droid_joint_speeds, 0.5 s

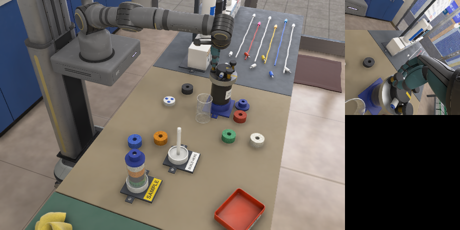R joints 30 68 63 40 -19 95 -95, 567 1 202, 0 0 -100, -21 98 0, 23, tips 14 21 105, 18 57 106, 4 56 105. Torso joints 522. Base. Camera 777 -1001 830, -26 70 -66, 93 36 1

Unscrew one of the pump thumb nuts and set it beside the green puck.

[0.60, -0.79, -0.15, 1.39, 0.30, -1.59, 1.44, 0.60, -0.002, -0.006, -0.002, 0.000, 0.004, 0.000, 0.000, 0.007, 0.000, 0.000, 0.000, 0.000, 0.000]
